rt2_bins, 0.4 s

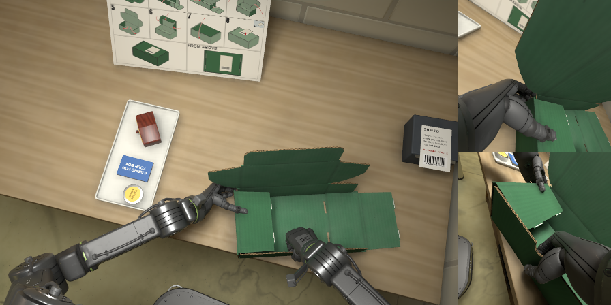R 386 -134 850, -19 -8 -98, 71 68 -19, 0, tips 16 29 104, 16 43 104, 3 39 102, -10 38 100, -23 40 91. L 453 32 886, 22 -91 -34, -80 -37 46, 70, tips 18 1 105, 18 -80 106, 4 -81 105, -10 -84 103, -23 -81 89. Base. Camera 194 -38 2043, 30 12 -95, 37 -93 0

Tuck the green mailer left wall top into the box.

0 127 131 182 129 127 135 191 126 119 129 128 137 129 127 138 130 127 140 130 127 138 129 127 128 128 128 127 127 13 124 130 127 128 128 128 128 128 128 128 128 128 128 128 128 128 128 128
